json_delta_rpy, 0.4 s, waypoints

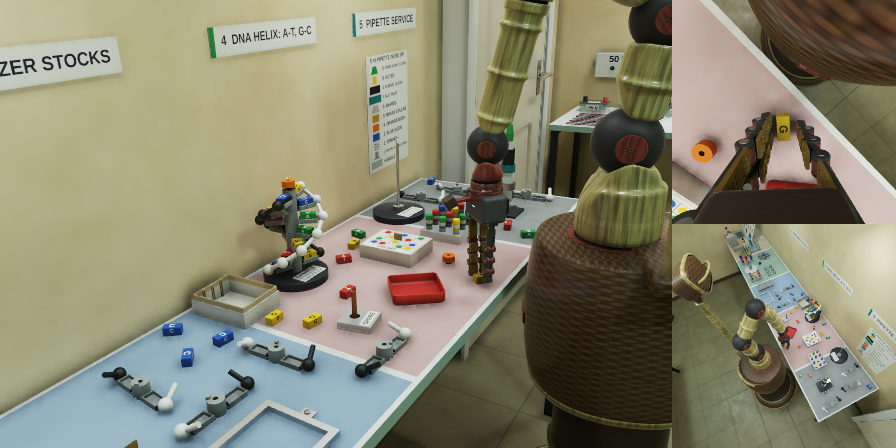R 287 -16 30, 0 0 -100, -44 90 0, 32. Base. Camera 291 1211 603, 24 -91 -35, -97 -23 -5

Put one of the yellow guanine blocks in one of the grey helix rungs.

{"arm": {"position": {"x": 0.0, "y": 0.1, "z": -0.1}, "grip": 0.09}}
